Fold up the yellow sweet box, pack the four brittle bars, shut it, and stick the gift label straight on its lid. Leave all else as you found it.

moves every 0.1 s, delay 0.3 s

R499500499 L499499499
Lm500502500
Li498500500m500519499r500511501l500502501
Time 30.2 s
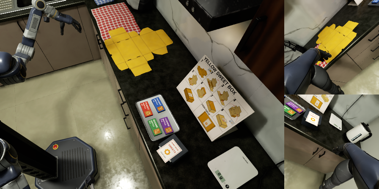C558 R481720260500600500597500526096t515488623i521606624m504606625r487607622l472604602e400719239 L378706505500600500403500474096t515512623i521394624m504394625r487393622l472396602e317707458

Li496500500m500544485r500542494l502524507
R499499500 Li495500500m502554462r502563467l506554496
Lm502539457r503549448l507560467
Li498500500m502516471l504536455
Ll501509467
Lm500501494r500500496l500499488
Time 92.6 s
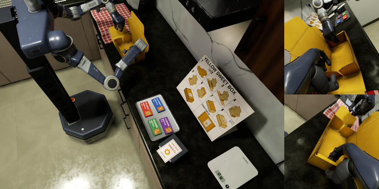C558 R481754494502600497461503592023t515528624i524566626m506566626r490540565l479539559e450724414 L451736551513598482434522572014t517474606i517432608m506456572r490459562l479461556e362723582

Rr499501503e502498499 L475484543488500490500r500500502e481502501
L483489530492500493500
L494496511
hold
Rr500502503
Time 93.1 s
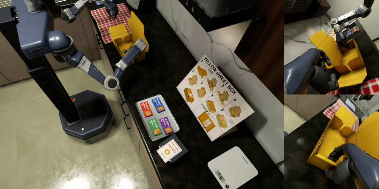C558 R481754494502600497461503592023t515528624i524566626m506566626r490539566l479539559e451723414 L440726572533587464441549564014t517473606i517432608m506456574r490460565l479461559e349727580

hold
L499500499
Rr500501502 Lt500501501i500500502
Lt501505507i499494509m499500508
Lt501517516i501480517m499494528
Lt499526516i503469513m499467545
Lt498530508i506473505m501443539
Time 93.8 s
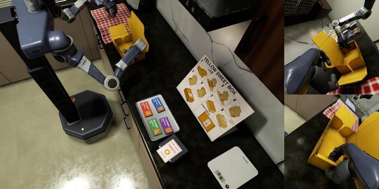C558 R481754494502600497461503592023t515528624i524566626m506566626r490540566l479539559e451723413 L439725573534586463442550564014t517474606i517432608m506456574r490460566l479461559e348727580

Lt498521501i504486500m503446520
Lt498511499m500470504
Rr500500502 Li502499500m500489500
hold
Li500501500m500500499
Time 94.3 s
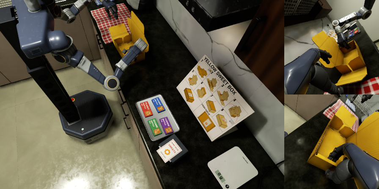C558 R481754494502600497461503592023t515528624i524566626m506566626r490540566l479539559e451723413 L439725573534586463442550564093t516508624i522395624m506405626r490460566l479461559e348727580

L493504512500501500500t500492501i500510501m500509499
L483512531500502500500t500489501i500514501m500511500
L481515535500502500500t500487500i500512500m500513500
L486513524t500488500i500511500m500512500
L493514513t500487500i500511500m500512500
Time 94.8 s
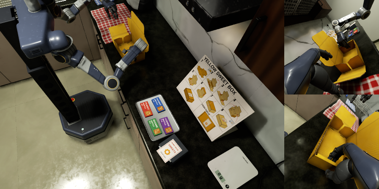C558 R481754494502600497461503592023t515528624i524566626m506566626r490540565l479539559e451723413 L437727577533586462442550565090t515507624i524402626m507400625r490460566l479461559e348727581

L497518506499500499500t500497500i500501500m500501500
L500522501498500498500t501488500i500504500m500504500r500500499l500500499e498505495
L501524498498500498500t500497500i500504500m500505500r499500500l500500501
Rr500500502 L501525496497499497500t500496500i500504500m500505500
L502525494495498496500t500496500i500502500l501500501
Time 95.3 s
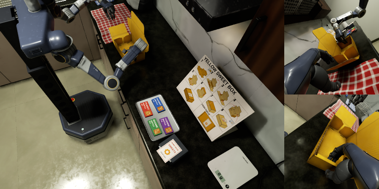C558 R481754494502600497461503592023t515528624i524566626m506566626r490540566l479539559e451723413 L432736587534585460444552564061t515491624i524416626m507414625r490460566l479461559e347727581

L503522493495498496500t501482498i499508499m500507499r500500498l501500498
L504519491495500496500t500499500i500501500m500501500r501500500l501500500
L509513482494500495500t499506500
L515505471494500494500r500500501l500500501
L518496465495501495500e504510487
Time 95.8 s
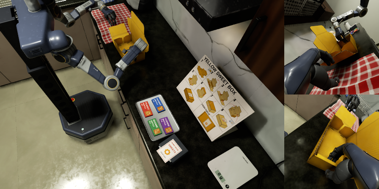C558 R481754494502600497461503592023t515528624i524566626m506566626r490540566l479539559e451723413 L434749585540580455447561559037t516476624i523425625m506423625r490460565l479461559e346733575

L519488464497503497500i500499500
L519485466498504499500
L519485467498505499500
L518488468500506499500
L518491469502507501500
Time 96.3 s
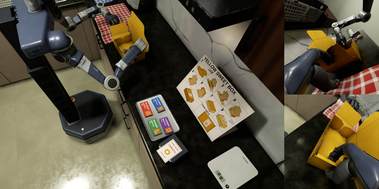C558 R481754494502600497461503592023t515528624i524566626m506566626r490540565l479539559e451723414 L443748568545572447454570555049t515485624i524421626m506421625r490460566l479461560e349738569

Rr499500503 L518494470506508504500e519489511
L518496470511509506500e521484515
L514498474513507507500
L510500480513503507500
Rr500500502 L508502483512500506500i501496500
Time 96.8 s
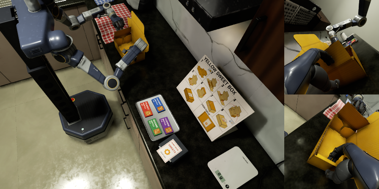C558 R481754494502600497461503592023t515528624i524566626m506566626r490540566l479539559e451723414 L453743552535576445459565564049t515485624i523421626m506420625r490460566l479461560e357736570

L507504484511499506500i501495500
L505507486512498507500
L501510489514497508500
Rr501500502 L499511492515497509500i500501500
L500510494515498509500m500500501e512485509
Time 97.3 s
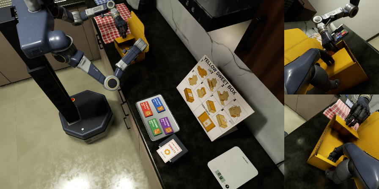C558 R481754494502600497461503592023t515528624i524566626m506566626r490540566l479539559e451723413 L458744543521590463455543578050t515485624i524420625m506421625r490460566l479461560e365730575

L501509495515500509500e516482509
L501509496516500509500e519481507
L501508496516500509500
L501506497515500509500m500501500
L501504498511500506500
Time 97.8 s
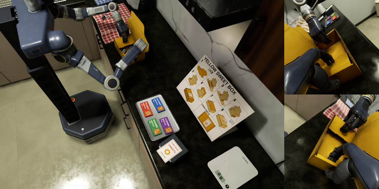C558 R481754494502600497461503592023t515528624i524566626m506566626r491540566l479539559e451723414 L458750540506599490448512584050t515485624i524420625m506420625r490460566l479461560e370723579

L500502499505500503500
Rr499501502 Lm500501500
hold
Lt500499500
Rr500500502 Lt500495500i500509500
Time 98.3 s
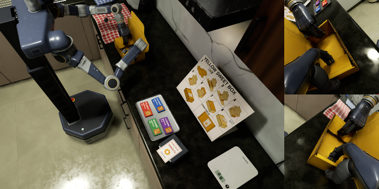C558 R481754494502600497461503592023t515528624i524566626m506566626r491540566l479539559e451723414 L459753540494599509447489584050t515485624i524420625m506420625r490460566l479461560e379716580

L498500500i500510500
L498500500499500499500t500496500i500505500
L497500502t501493499i499503499m500504499
L497500503498500499500r500500499l500500499
L497500503498500499500i499505499m500504499r500500498l500500498
L498500502t501496500m500504500
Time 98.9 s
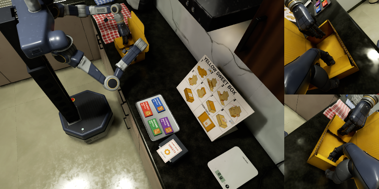C558 R481754494502600497461503592023t515528624i524566626m506566626r490540566l479539559e451723413 L458753540495600508447491584043t514482624i524426626m506421625r490460566l479461560e378716580

Li500505500r500499498
Lt500497500i500505500l501500499
Lt500496499m500504499
Li499505499
Lt500496499i499505499
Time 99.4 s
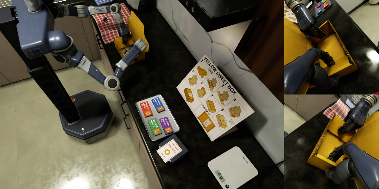C558 R481754494502600497461503592023t515528624i524566626m506566626r490540566l479539559e451723413 L457753541496600506447493585035t515477624i524428625m506425625r490459563l478461558e376718580

L499500501499500499500t500495499i500505499
L498499502498500498500t500493499i500505499m500503499r500500499l500499499
L497499504496500498500t500493499i500506499m500503500
L496499504494500497500t500493499i499507499m500504500r500500499
L496499504494500496500t500493499i499508499m500505500r500500499l500500499
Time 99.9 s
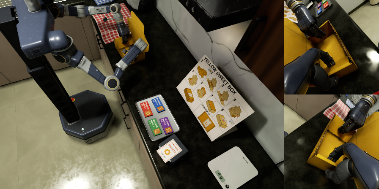C558 R481754494502600497461503592023t515528624i524566626m506566626r490540566l479539559e451723413 L457753541497600505447494585031t515475623i524430625m506428624r490459563l479461557e376718580

L497498504494500496500i499508499m500505499
L497498504493500496500t501494499i499509498m499505499
L497499504493500496500t501493499i499509498m499506499r500500499
L498500503493500496500t501492498i499510497m500506498
L498499503493500496500t500491498i499510497m500506498l500500499
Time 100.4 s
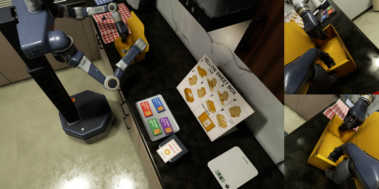C558 R481754494502600497461503592023t515528624i524566626m506566626r490540566l479539559e451723413 L456752543504600494447507585021t515469623i524434625m507432624r490459561l479460556e371722580

L498499502494500496500t500491497i499510497m500506498
L498499502495500496500t501490497i499510498m500506499r500499499
Rr500499502 L498499501496500498500t501489496i498511497m500507498
L499499501498500499500t501488496i498512496m500508497
Lt501486496i498513496m499509497r500500499l501499499e500497503
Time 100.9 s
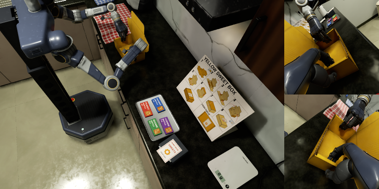C558 R481754494502600497461503592023t515528624i524566626m506566626r490540566l479539559e451723413 L456752543511598482448521583013t515464622i524437625m506436624r490459561l478460555e366727577

Lt501485495
Rr500500501 Lt501484494i498514495m499510496
L499500500502500502500t502483494i498513496r500500499l500500499
L500500498508500505500t502484494i498512496m500509496r499499498l500500498
L501501496513500507500t501489497i499510497m500507497
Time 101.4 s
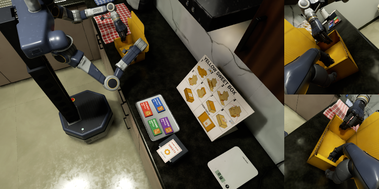C558 R481754494502600497461503592023t515528624i524566626m506566626r490539566l479539559e451723414 L456752543513597479449525582012t515464623i524438625m506436625r490458559l479459554e364727577

L502503496514500508500t501493498i499508497m500505498r500499498l500499498
Rr500501502 L502505496514500508500t500494498i499506498m500503499
L501507496513500508500t500494498m500501500
L501507497511500507500i499504499m500500501
L500507498507500505500t500494499m500499501
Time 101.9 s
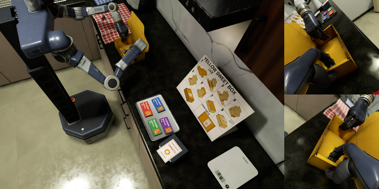C558 R481754494502600497461504592023t515528624i524566626m506566626r490540566l479539559e451723414 L456752543503600496447505585013t515467624i524440625m506438624r490457557l478459551e370722580

L499506499504500503500i500503499
Rr500500501 L499505500
Lt501493498
Li500503500
hold
